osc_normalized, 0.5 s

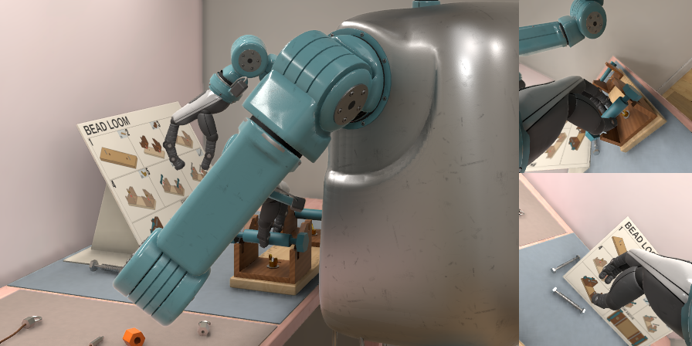R 576 -42 194, 0 0 -100, 87 49 0, 33, tips 15 23 124, 24 71 125, 6 71 125. L 372 -21 97, 29 -20 -94, -34 89 -29, 17, tips 14 -30 124, 24 -62 126, 6 -63 125. Base. Camera -522 1023 471, 65 -74 -19, -75 -66 0

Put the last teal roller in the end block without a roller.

[0.000, 0.000, 0.000, 0.000, 0.000, 0.000, 0.31, 0.000, 0.000, 0.000, 0.000, 0.000, 0.000, 0.000, 0.000, 0.000, 0.014, -0.007, -0.046, 0.002, 0.020, 0.042, 0.95, 0.000, 0.000, 0.000, 0.000, 0.000, 0.000, 0.000, 0.000, 0.000, 0.000, 0.000, 0.000]
